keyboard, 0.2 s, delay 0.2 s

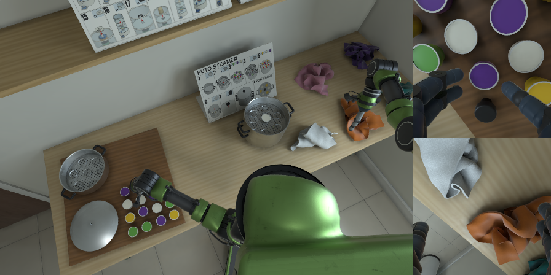R 612 950 563, 1 100 7, 21 -7 97, 126, tips 0 -75 146, 12 74 147, -12 74 147. L -296 1058 236, 9 100 -3, -96 10 25, 46, tips 0 32 145, 12 -30 147, -12 -31 147. Base. Camera 1131, -4 90 43, 100 5 0

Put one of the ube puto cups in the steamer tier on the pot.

L> f11 s1 x1
